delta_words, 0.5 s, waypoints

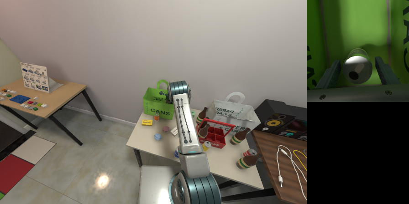R 117 741 698, -20 98 6, 28 0 96, 63. Base. Head 1 44. Camera 1528, 0 69 72, 100 0 0

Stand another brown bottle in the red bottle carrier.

R right 15 up 127 near 6 ccw 11 B500500500
